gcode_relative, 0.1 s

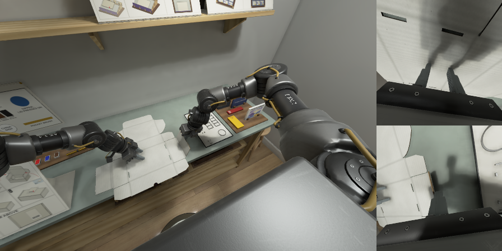R 521 -202 65, 25 24 -94, 1 -97 -25, 0. L 547 61 18, 0 -42 -91, 100 0 0, 40. Base. Head -25 48. Camera 118 -33 651, 61 -28 -74, -42 -91 0

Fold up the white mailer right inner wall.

T1 G91 G1 X-0.2 Y-1.3 Z-0.3
